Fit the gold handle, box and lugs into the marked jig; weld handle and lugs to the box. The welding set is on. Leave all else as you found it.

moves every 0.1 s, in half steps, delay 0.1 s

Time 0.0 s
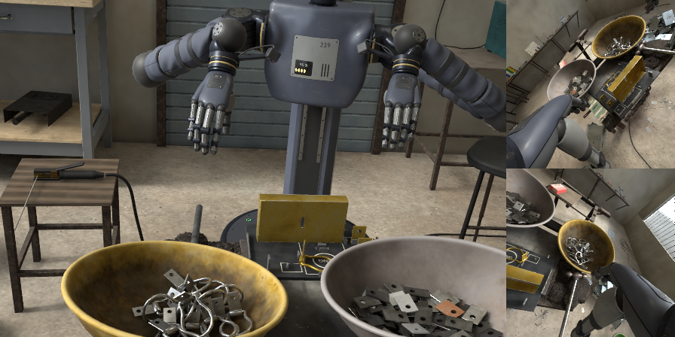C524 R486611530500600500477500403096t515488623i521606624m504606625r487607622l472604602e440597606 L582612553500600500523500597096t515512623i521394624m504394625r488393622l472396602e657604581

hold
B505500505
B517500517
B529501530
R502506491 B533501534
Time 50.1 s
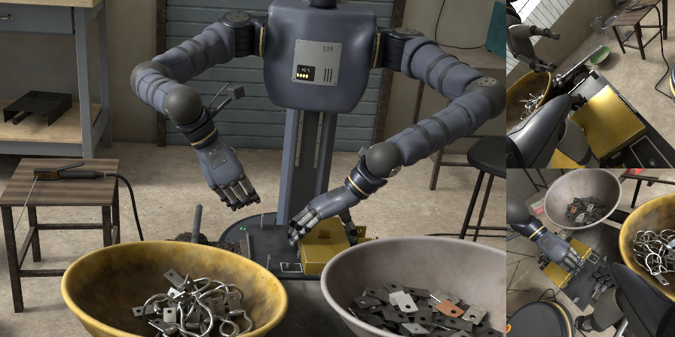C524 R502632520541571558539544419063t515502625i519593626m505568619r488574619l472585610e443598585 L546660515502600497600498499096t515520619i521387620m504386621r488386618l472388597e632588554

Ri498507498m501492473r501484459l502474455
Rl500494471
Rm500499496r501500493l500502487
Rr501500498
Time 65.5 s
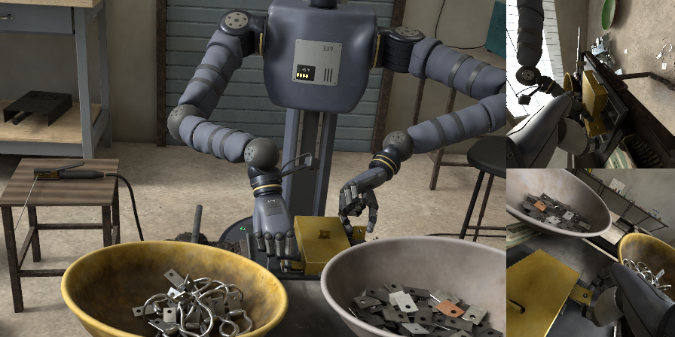C524 R524661493517598497510495401015t515526624i515567625m506545562r490543556l478542551e465624584 L566655522503565424600501505016t515475625i515432626m506457575r490460566l478461560e661592572

Rt500496500i500504500 Lt501496499i501505499
Rt500494500i500505500m500499505r500498504l501498503 Lt501491497i501510497m500500497r500500498l501500498
Rt500493501m500499506r500499504l500499503 Lt501486495i502515495r500500497l501500497
Rt500494501m500500507r500498506l500498505 Lt501485496m500500497r500500497
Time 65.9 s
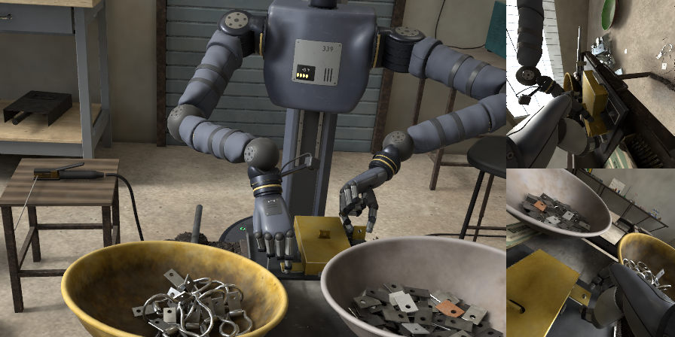C524 R524661493517598497510495401022t515521624i515573625m506544567r490541559l478540553e465624584 L566655522503565424600501505013t515474624i515435626m506456572r490460564l479461558e661592572

Rt500495501m500500506r500500504l500499503 Lt501484496i502515496m500500497r500500497l501500497
Rt500496500m500500505r500500504 Lm500500497r500500497
Rm500500502r500500502l501500502 Lm500500497r500500497l500500498
Rt500497500m500500502r500500502 Lm500500497r500500497l500500498
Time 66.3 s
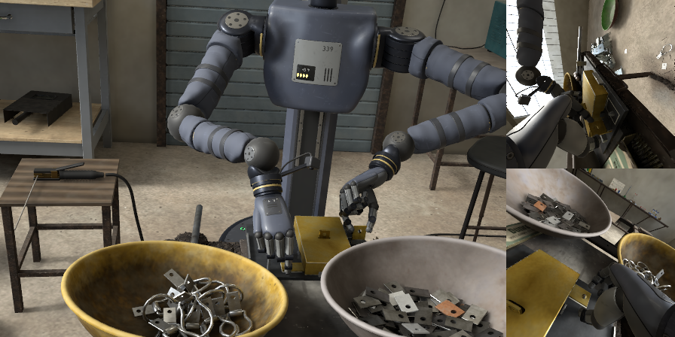C524 R524661493517598497510495401025t515518624i515574625m506544573r490541563l478539557e465624583 L566655522503565424600501505013t515473624i515435626m507456569r490460561l479461555e661592572

Rr500500502
Rl500500502 Lm500500497r500499497l500499498
Rr500499501
Rt500498501 Lm500500497l500499498
Rt500499501l501500500
Lm500499498r499499499l500499499
hold
R500498500 L500496500
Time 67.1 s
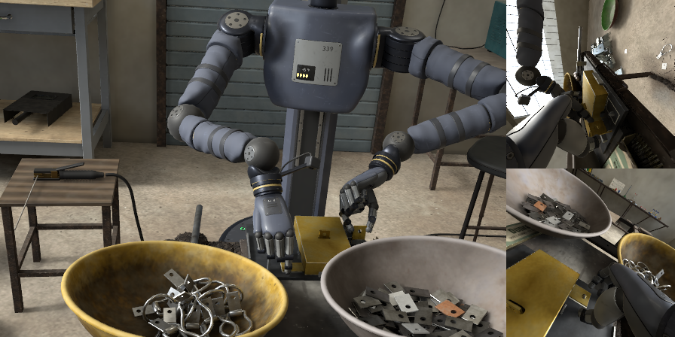C524 R524661493517598497510495401025t515518625i515574625m506543574r490540566l479539559e465624583 L566655522503565424600501505013t515473624i515435626m507456563r490459556l478459551e661592572

R498492500 L500490500r500498499l500499500
R498478502 L500482500
R496466504t500502500e485484496 L500474500500498500500
R491458513t500502499 L500466502500496502500
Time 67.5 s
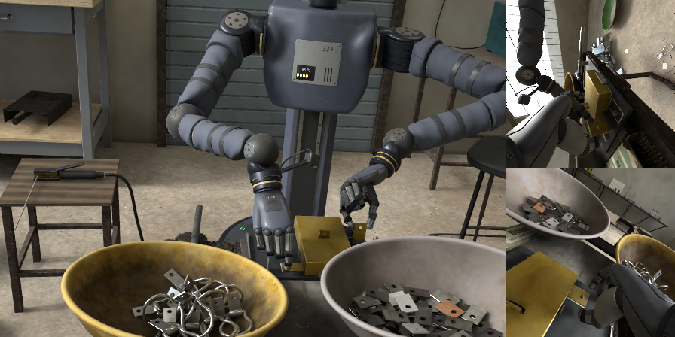C524 R524658494517598497510495401026t515517625i515574625m506543574r490540566l479539559e464623583 L566652522504565424600501505014t515473624i515435626m507455563r490457556l478458551e661590573

R486454522 L500462502502494504500
R479448531 L502466502507488509500
R476448535 L502474504512482513500e504488502
R476452535 L505484506516476516500e500494500
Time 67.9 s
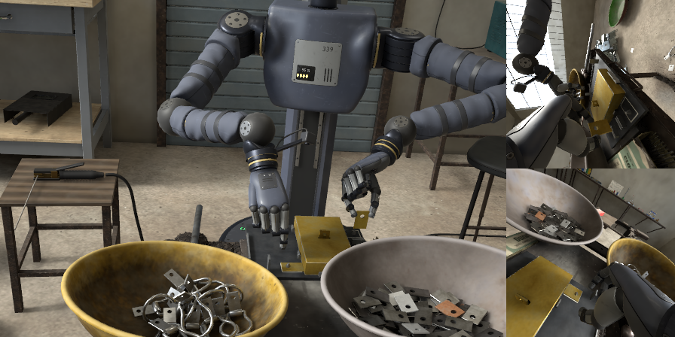C524 R520648499517598496509495401024t515519624i515574625m506543574r490540566l479539559e458620584 L566645522505568427599505512014t515473624i515435626m507455563r490457556l478458551e662587573

R480456533 L505488506516474518500
R485468524 L507494505516474518500
R490478515 L506494503516472518500
R495490507 L504494504518472520500
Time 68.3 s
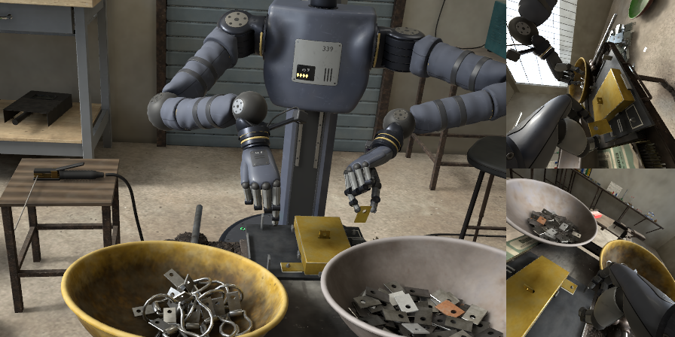C524 R516640505517598496510495401024t515519624i515574625m506543574r490540566l479539559e452618587 L567643524509577437593515532014t515473624i515435626m507455563r490457556l478458551e663587574

R498496502 L504494504518474520500
L505496506516474518500
L505498506516474518500
L503498506516472518500
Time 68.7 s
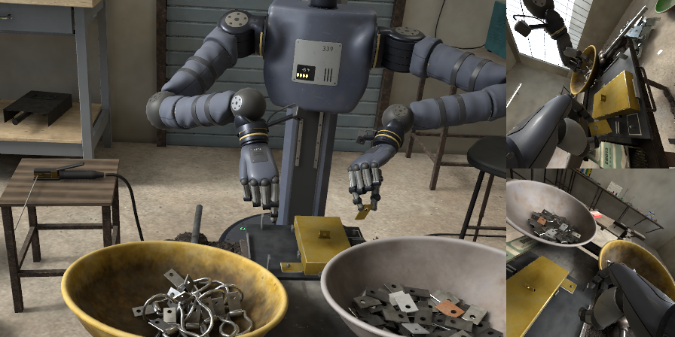C524 R516639506517598497510495401024t515519624i515574625m506543574r490540566l479539559e451617587 L568643525509586449582523552014t515473624i515435626m507455563r490457556l478458551e663589574

L502498504516472518500
L502500504516474520500e498502498
L502500504516474520500
L502502504518472518500
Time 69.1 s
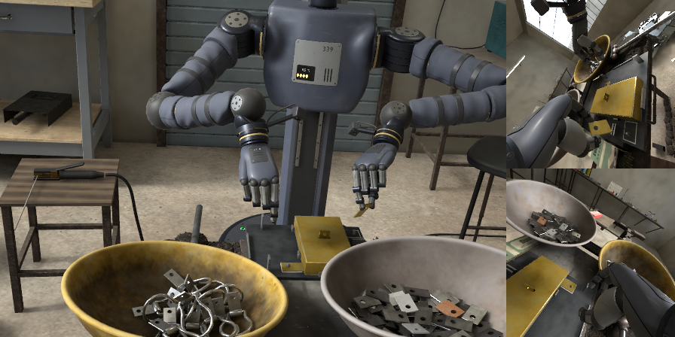C524 R516639506517598497510495401024t515519624i515574625m506543574r490540566l479539559e451617587 L569643527504592462566526570014t515473624i515435626m507455563r490457556l478458551e662590574

L502504504518474518500
L502506504516474518500
L502508504516472518500
L498508504516472518500
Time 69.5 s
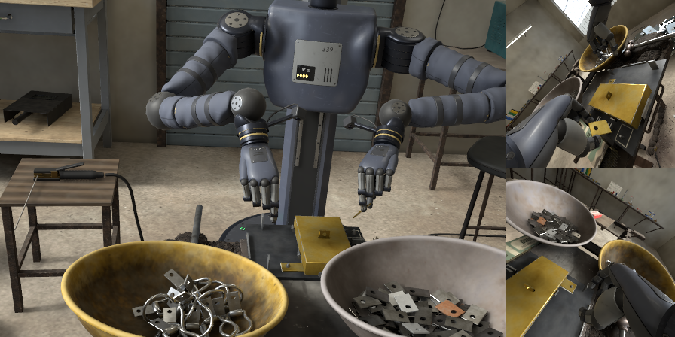C524 R516639506517598497510495401024t515519624i515574625m506543574r490540566l479539559e451617587 L569644528497597476544523587014t515473624i515435626m507455563r490457556l478458551e662593574

L499510506516474518500
L499510506516474520500
L500512504516474520500
L500512504518474518500
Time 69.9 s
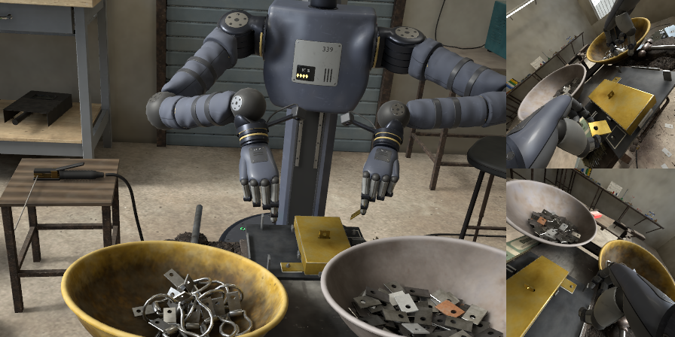C524 R516639506517598497510495401024t515519624i515574625m506543574r490540566l479539559e451617587 L569646529487598485525518595014t515473624i515435626m507455563r490457556l478458551e661595574

L498514504518474518500e496508498
L498514504516474518500e496506498
L500516504514474519500
L500520504512480515500
